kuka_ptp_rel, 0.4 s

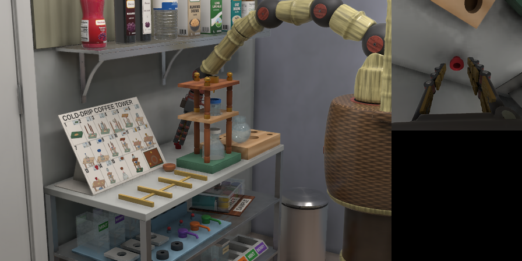R joints 12 63 19 52 23 31 -54, 856 -121 46, 31 14 -94, -39 92 1, 53. Torso joints 278. Base. Camera -282 1963 657, 44 -87 -24, -89 -45 0

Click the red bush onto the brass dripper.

PTP_REL {A1 -0.24, A2 1.08, A3 -0.33, A4 -0.80, A5 -0.80, A6 -0.13, A7 0.78}
GRIP(27.2)
